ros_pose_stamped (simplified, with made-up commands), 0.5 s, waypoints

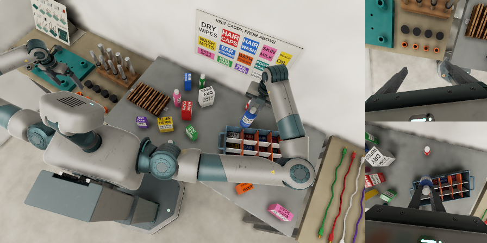R 432 -555 1055, 0 1 -100, -26 -97 -1, 25. L 401 430 1005, 0 0 -100, 0 -100 0, 128. Base. Camera -82 -362 1890, 41 13 -90, 24 -97 -3
right_pose: {position: {x: 0.4321, y: -0.5546, z: 1.0553}, orientation: {x: -0.992, y: 0.130, z: 0.000, w: 0.003}}
right_gripper: {position: 0.0254}
left_pose: {position: {x: 0.4005, y: 0.4298, z: 1.0045}, orientation: {x: -1.000, y: 0.000, z: 0.001, w: 0.000}}
left_gripper: {position: 0.1280}
base: {forward: 0.0000, left: 0.0000, turn_left: 0.000}

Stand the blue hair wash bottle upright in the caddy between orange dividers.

right_pose: {position: {x: 0.3991, y: -0.6694, z: 1.0413}, orientation: {x: -0.999, y: -0.040, z: 0.001, w: 0.001}}
right_gripper: {position: 0.0225}
left_pose: {position: {x: 0.4004, y: 0.4296, z: 1.0045}, orientation: {x: -1.000, y: 0.000, z: 0.001, w: 0.000}}
base: {forward: 0.0000, left: -0.0001, turn_left: -0.001}
